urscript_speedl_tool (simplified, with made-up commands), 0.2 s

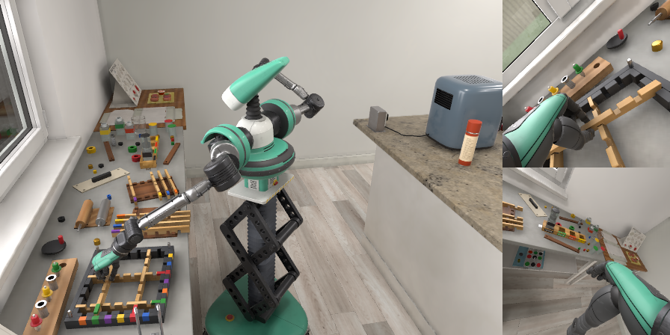R -41 631 2102, -1 100 0, -93 -1 37, 96, tips 15 -12 123, 21 106 124, 4 106 125, -13 107 122, -28 104 102. L -483 918 1026, -4 100 0, 99 4 11, 0, tips 15 -36 124, 16 -58 125, 7 -45 63, -11 -42 56, -22 -42 51. Base. Camera 962, 0 44 90, 100 1 0

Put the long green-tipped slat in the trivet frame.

right: speedl(in_tool([0.000, 0.000, 0.000, 0.00, 0.00, 0.00]), a=5)
right: rq_move(0)
right: set_thumb([0.000, 0.000, 0.000])
right: set_index([0.000, 0.000, 0.000])
right: set_middle([0.000, 0.000, 0.000])
right: set_ring([0.000, 0.000, 0.000])
right: set_little([0.000, 0.000, 0.000])
left: speedl(in_tool([0.004, 0.003, 0.022, 0.00, 0.00, 0.00]), a=5)
left: rq_move(255)
left: set_thumb([0.000, 0.000, 0.000])
left: set_index([0.000, 0.000, 0.000])
left: set_middle([0.000, 0.000, 0.000])
left: set_ring([0.000, 0.000, 0.000])
left: set_little([0.000, 0.000, 0.000])
set_base([0.000, 0.000, 0.00])
